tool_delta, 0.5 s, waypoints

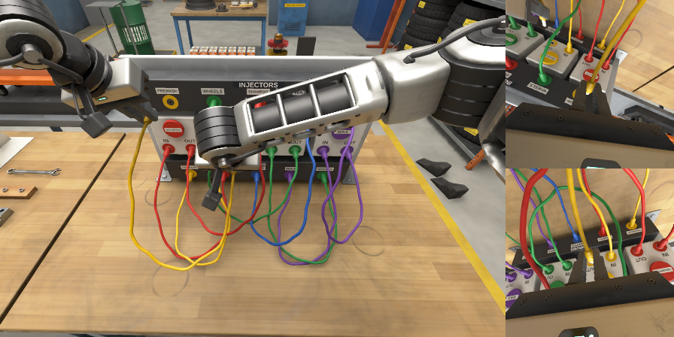R -42 358 351, 1 84 54, -100 -1 3, 13. L -206 243 379, 18 84 52, -98 22 -2, 13. Base. Head 0 46. Camera 554, 0 72 70, 100 0 0

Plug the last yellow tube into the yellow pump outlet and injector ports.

R466485567500500500487 L474488533502500503487 B500500500
